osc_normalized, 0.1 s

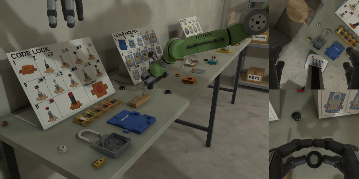R 574 -261 51, 55 -32 -77, -49 -87 1, 0, tips 18 -9 131, 18 4 130, -18 22 130, -18 -22 130. L 672 279 403, 0 0 -100, 31 -95 0, 126, tips 18 74 147, 18 -74 147, -18 -74 147, -18 74 147. Base. Camera 383 802 455, 22 -90 -38, -97 -23 0

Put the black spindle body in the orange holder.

[-0.016, 0.033, 0.120, 0.000, 0.002, 0.099, 1.00, 0.000, 0.000, 0.000, 0.000, 0.000, 0.000, 0.000, 0.000, 0.000, 0.000, 0.000, 0.000, 0.000, 0.000, 0.000, 0.000, 0.000, 0.000, -1.00, 0.000, 0.000, 0.000, 0.000, 0.000, 0.000, 0.000, 0.000, 0.000, 0.000, 0.000, 0.000, 0.000, 0.000, 0.000]
